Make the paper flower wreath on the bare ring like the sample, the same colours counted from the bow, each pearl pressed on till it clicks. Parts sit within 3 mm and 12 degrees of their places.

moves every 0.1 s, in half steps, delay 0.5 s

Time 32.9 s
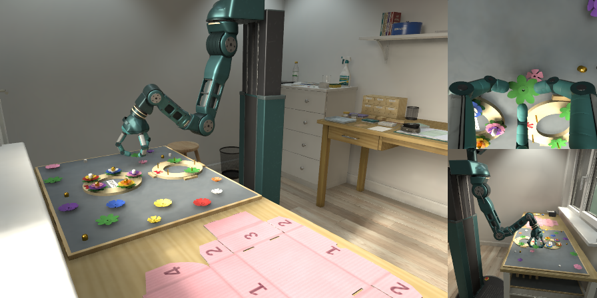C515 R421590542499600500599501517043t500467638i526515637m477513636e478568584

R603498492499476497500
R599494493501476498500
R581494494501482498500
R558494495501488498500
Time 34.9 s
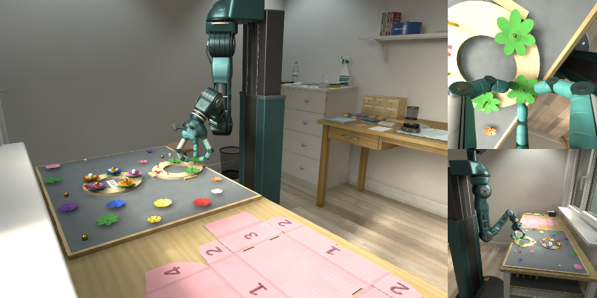C515 R473594539499600500584501555043t500467638i526515637m477513636e497573603

Ri498499499
Rt500500501i501501502m497502503
Rt500497504i505503505m493504506
Rt500496505i506503506m491505507
Rt500496504i506504505m494504504
Rt500497502i504503503
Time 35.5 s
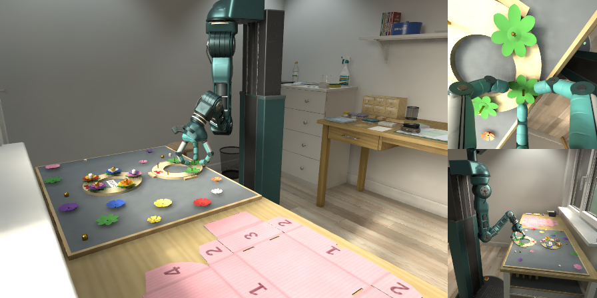C515 R473597539499600500584501555043t500467638i526515637m477513636e498573604

Rt500499500i501501500
hold
Rt500501500
hold
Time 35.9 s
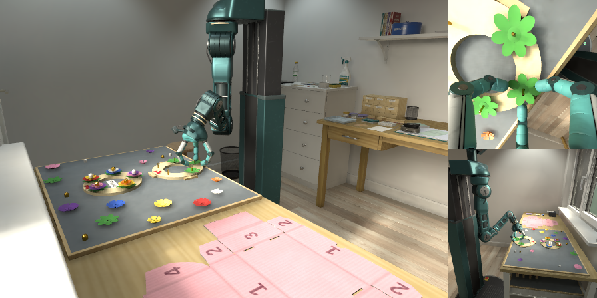C515 R473596539499600500584501555052t500465641i530517641m471517641e498573604

hold
R496496501t500495507i504503507m495503507
R492492500t500490510i509505510m490506510
R492478500t500488508i510506508m489506508
